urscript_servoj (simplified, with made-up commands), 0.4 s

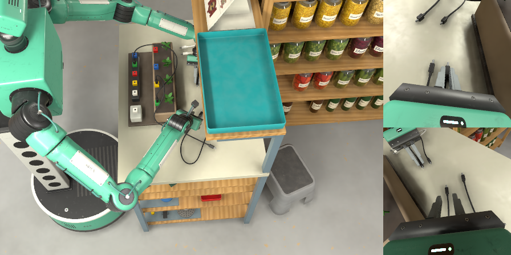R joints 46 36 -67 94 -124 42 0, 651 -77 68, 43 55 -71, 79 -62 0, 28. L joints 58 24 -72 47 110 -73 83, 694 145 16, -17 -65 -74, -97 26 0, 11. Torso joints 718. Base. Camera 512 -987 1649, 6 47 -88, 99 -15 -1
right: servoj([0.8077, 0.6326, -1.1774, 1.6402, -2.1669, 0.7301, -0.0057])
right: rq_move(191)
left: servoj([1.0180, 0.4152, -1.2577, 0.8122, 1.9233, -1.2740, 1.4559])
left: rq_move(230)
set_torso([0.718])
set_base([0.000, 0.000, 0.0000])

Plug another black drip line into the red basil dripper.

right: servoj([0.8078, 0.6332, -1.1771, 1.6415, -2.1673, 0.7304, -0.0051])
left: servoj([1.0500, 0.4573, -1.2775, 0.8984, 1.9394, -1.2743, 1.5172])
left: rq_move(255)
set_base([0.000, 0.000, -0.0002])
